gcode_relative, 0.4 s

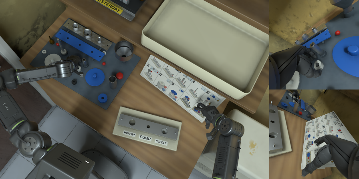R 602 -258 172, 0 0 -100, 50 87 0, 81, tips 13 -11 103, 20 89 104, 5 90 105, -8 33 56, -18 32 51. L 473 407 36, 0 0 -100, -89 -47 0, 38, tips 13 -15 104, 20 -65 105, 6 -65 105, -9 -34 55, -18 -33 50. Base. Camera 182 -125 1251, 29 17 -94, 60 -79 5

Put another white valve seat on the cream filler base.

T2 G91 G1 X0.1 Y0.0 Z-4.0 A0.0 B0.0 C0.0 S27.2
T2 M100 (thumb) -0.4 -4.8 -0.2
T2 M100 (index) 0.0 4.3 0.3
T2 M100 (middle) 0.0 4.2 0.3
T2 M100 (ring) 1.0 -0.1 0.0
